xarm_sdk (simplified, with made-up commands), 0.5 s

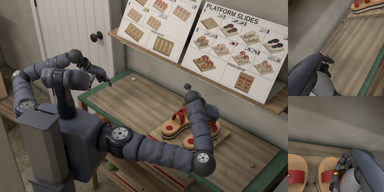R 453 -481 899, 13 11 -99, 63 -77 0, 4, tips 17 33 107, 18 59 109, 7 44 68, -10 41 60, -22 40 54. L 492 111 921, 0 0 -100, -64 77 0, 72, tips 15 12 123, 15 -105 123, 6 -43 74, -10 -41 66, -22 -39 60. Base. Camera -837 -717 1991, 74 32 -59, 39 -92 -1
right.set_servo_cartesian([452.6, -480.7, 899.4, -180.0, -9.9, 39.3])
right.set_gripper_position(35)
right.move_thumb(17.4, 32.6, 106.8)
right.move_index(18.3, 59.1, 108.7)
right.move_middle(6.7, 43.9, 67.7)
right.move_ring(-10.0, 41.0, 60.2)
right.move_little(-21.7, 40.1, 54.1)
left.set_servo_cartesian([491.8, 110.5, 921.1, -180.0, -0.1, -140.1])
left.set_gripper_position(635)
left.move_thumb(15.2, 12.4, 122.9)
left.move_index(14.8, -105.3, 123.4)
left.move_middle(5.7, -43.2, 74.3)
left.move_ring(-10.2, -40.5, 66.1)
left.move_little(-21.7, -38.8, 60.0)
base.move(0.0, 0.0, 0.0)

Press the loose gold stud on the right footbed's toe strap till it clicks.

right.set_servo_cartesian([458.7, -484.9, 906.3, -179.9, -9.6, 39.3])
right.set_gripper_position(71)
right.move_thumb(17.1, 30.6, 106.8)
right.move_index(17.9, 63.2, 108.1)
right.move_middle(6.8, 43.9, 71.8)
right.move_ring(-10.0, 41.0, 62.8)
right.move_little(-21.7, 40.1, 55.6)
left.set_servo_cartesian([491.5, 110.6, 921.1, -180.0, -0.1, -140.1])
left.move_thumb(15.1, 12.6, 123.3)
left.move_index(14.8, -105.4, 123.4)
left.move_middle(6.2, -43.6, 73.7)
left.move_ring(-10.2, -40.6, 65.8)
left.move_little(-21.2, -38.8, 59.5)
